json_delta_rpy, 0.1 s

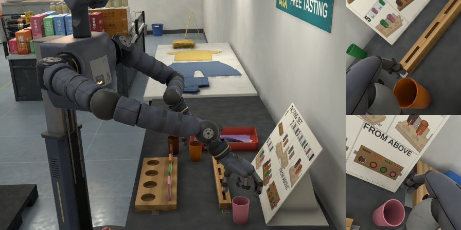R 750 -235 111, 0 0 -100, 99 13 0, 80, tips 15 -1 125, 24 94 126, 7 94 125, -10 40 66, -22 39 60. L 464 128 71, 0 0 -100, -100 -3 0, 79, tips 15 0 125, 24 -94 125, 6 -94 125, -10 -40 67, -22 -39 60. Base. Camera 1020 -1343 785, -38 86 -35, 92 39 -4

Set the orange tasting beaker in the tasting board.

{"left": {"position": {"x": 0.0, "y": 0.3, "z": -2.7}}}
